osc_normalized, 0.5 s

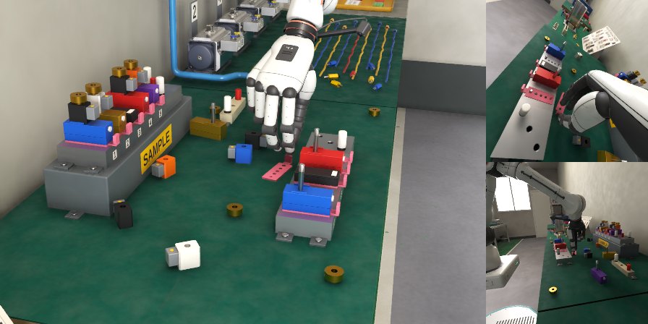R 568 44 50, -1 0 -100, 22 98 0, 20, tips 21 46 176, 34 87 178, 8 87 178, -14 57 94, -30 56 84. Base. Camera 350 1157 517, 24 -88 -41, -96 -27 2

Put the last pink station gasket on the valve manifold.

[-0.001, -0.001, -0.135, -0.004, -0.010, -0.015, 0.71, 0.000, 0.000, 0.000, 0.000, 0.000, 0.000, 0.000, 0.000, 0.000, 0.000, 0.000, 0.000, 0.000, 0.000, 0.000, 0.000, 0.000, 0.000]
